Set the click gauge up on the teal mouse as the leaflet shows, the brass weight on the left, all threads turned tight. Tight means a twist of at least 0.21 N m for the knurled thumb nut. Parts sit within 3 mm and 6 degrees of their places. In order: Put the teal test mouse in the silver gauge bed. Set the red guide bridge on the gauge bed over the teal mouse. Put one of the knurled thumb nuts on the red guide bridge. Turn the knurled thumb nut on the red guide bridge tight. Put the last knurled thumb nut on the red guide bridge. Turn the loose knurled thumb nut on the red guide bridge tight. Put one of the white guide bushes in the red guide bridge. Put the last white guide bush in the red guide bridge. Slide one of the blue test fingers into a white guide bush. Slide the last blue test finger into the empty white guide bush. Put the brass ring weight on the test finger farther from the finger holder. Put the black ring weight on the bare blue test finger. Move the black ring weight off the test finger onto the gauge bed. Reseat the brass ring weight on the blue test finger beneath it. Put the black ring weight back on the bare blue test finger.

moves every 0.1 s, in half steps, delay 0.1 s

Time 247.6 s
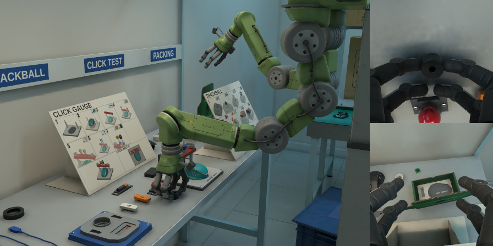C515 R528547716443574535553500585074t518455646i518545647m482545647r482455647e600555653 L488638546500600500439500421021t519519631i518482631m482488629r482511628e565583537

L501456498t500499499m500497501r500502501
L503448500i500503499r500502501
L503454500t500499500i500502499r500502501
L500466500m500499501
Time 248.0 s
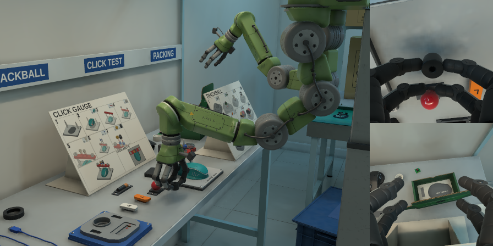C515 R528547716443574535553500585074t518455646i518545647m482545647r482455647e600555653 L488628546500600500439500420022t519520631i518482631m482486630r482513630e564580537

L501484498
L501494498
hold
hold
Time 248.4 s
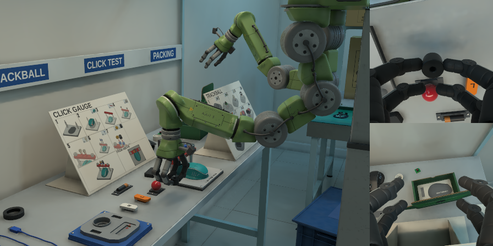C515 R528547716443574535553500585074t518455646i518545647m482545647r482455647e600555653 L488625546500600500439500421022t519520631i518482631m482485630r482514630e564578537

hold
R503488500e497494503 L501490498e500492500
R501472498e496478505 L501472498e500480500
R501458498e495466506 L503458500e497470500
R504462498e497466503 L503462500e497468500
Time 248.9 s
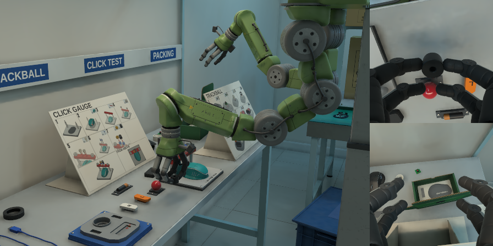C515 R528543716443574535553500585074t518455646i518545647m482545647r482455647e599551654 L488621546500600500439500421022t519520631i518482631m482485630r482514630e563574537

R504468498e499470502 L501468498e497468500
R501468498e499470502 L501468498e497470500
R501470498e499470502 L500470500e497470500
R501470498e500472500 L500472500e499470502
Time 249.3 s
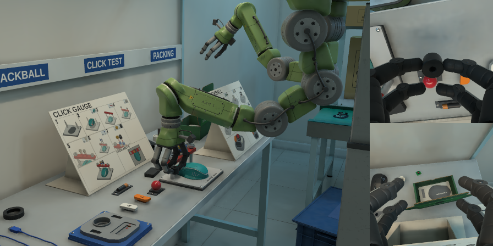C515 R528537716443574535553500585074t518455646i518545647m482545647r482455647e599546654 L488615545500600500439500421022t519520631i518482631m482485630r482514630e563569537

R503470500e500470500 L501470498e500470500
R503478500e501474498 L503476500e503474500
Re503488497 Le503484500
hold
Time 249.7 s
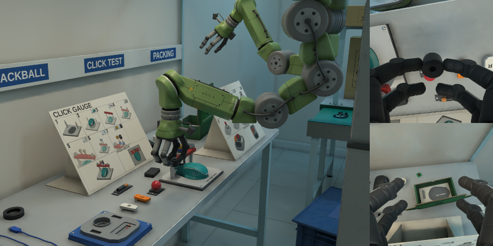C515 R528531716443574535553500585074t518455646i518545647m482545647r482455647e599539654 L488609546500600500439500421022t519520631i518482631m482485630r482514630e563562537

L501500498
R501498498
hold
L505494509500504500500
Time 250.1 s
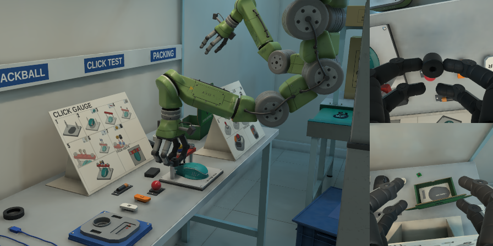C515 R528531716443574535553500585074t518455646i518545647m482545647r482455647e599540654 L488610546500600500439500421022t519520631i518482631m482485630r482514630e563562537

L511488527500512500500
L517480552500528500500
L522474577500544500500
L526470591500558500500
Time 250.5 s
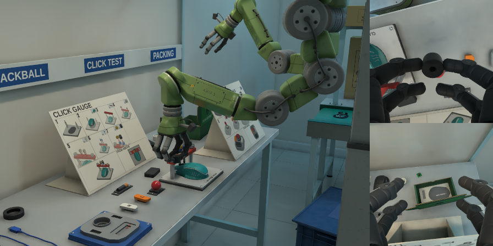C515 R528531716443574535553500585074t518455646i518545647m482545647r482455647e599540654 L490607552500600500431500427022t519520631i518482631m482485630r482514630e564561538

L528468595500566500500
L528468595501572498500
L527468597503574500500
L528468595503574500500e486480533
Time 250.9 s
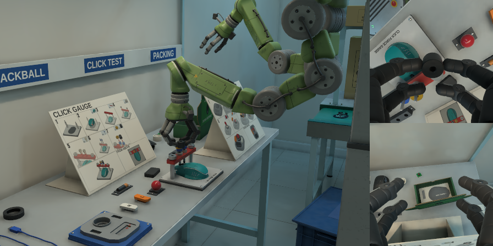C515 R528531716443574535553500585074t518455646i518545647m482545647r482455647e599540654 L496601572500600499406500467022t519520631i518482631m482485630r482514630e564559542

Re501500498 L528468595501574498500e485470534
L526470594500570500500
L528476593500564500500
L521494572501550498500
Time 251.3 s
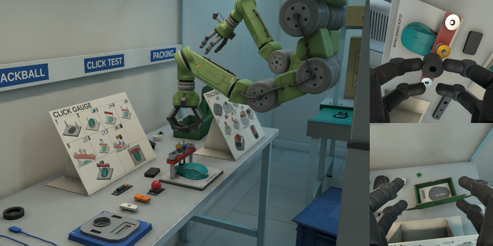C515 R528531716443574535553500585074t518455646i518545647m482545647r482455647e600539653 L502594596500600499404500527022t519520631i518482631m482485630r482514630e560554552

L511520537503530500500e494506516
L504528511503512500500e500512503
Le500508500
L501500496502500501500
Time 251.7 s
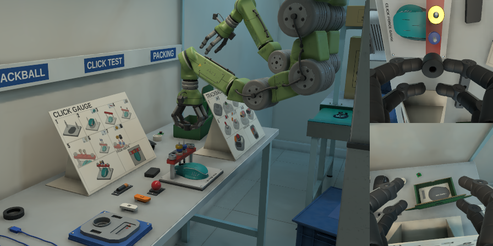C515 R528531717443574535553500585074t518455646i518545647m482545647r482455647e600540654 L504597604500600499411500546022t519520631i518482631m482485630r482514630e560555554

L501498496
hold
L495504491503500500500
L487516479506500499500
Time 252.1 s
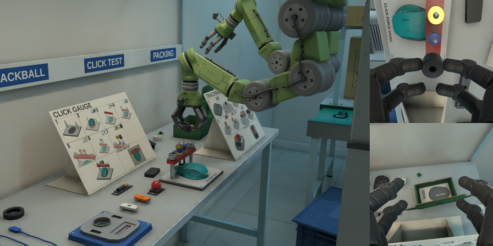C515 R528531716443574535553500585074t518455646i518545647m482545647r482455647e599540654 L504598604500600500411500546022t519520631i518482631m482485630r482514630e560555554

L484524472507500498500
L488524477506500499500
L495516488
hold
